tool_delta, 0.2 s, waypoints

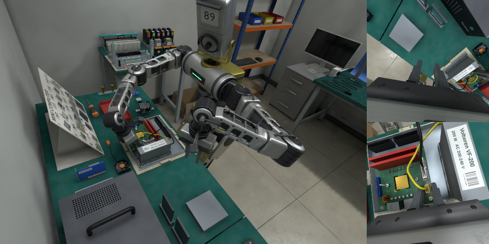R -118 724 669, 42 86 27, 53 0 -85, 20. L 105 557 471, 0 100 1, -88 0 47, 30. Base. Camera 777, 8 64 76, 99 -13 0

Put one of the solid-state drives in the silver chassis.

R501500482500500500506 L509501506502499517496
